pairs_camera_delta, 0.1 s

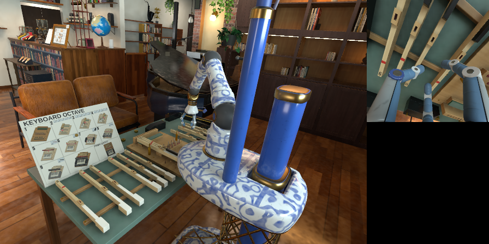R 46 21 1438, -8 92 38, -60 26 -76, 48, tips 0 -17 147, 34 20 146, -34 20 146. Base. Camera 650, 8 -92 -38

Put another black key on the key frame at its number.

position x=+29 y=+0 z=+37 rotation rx=+0.5 ry=+0.5 rz=-0.3 grip=-1 index index_x=+0 index_y=+1 index_z=+0 middle middle_x=+0 middle_y=+0 middle_z=+0
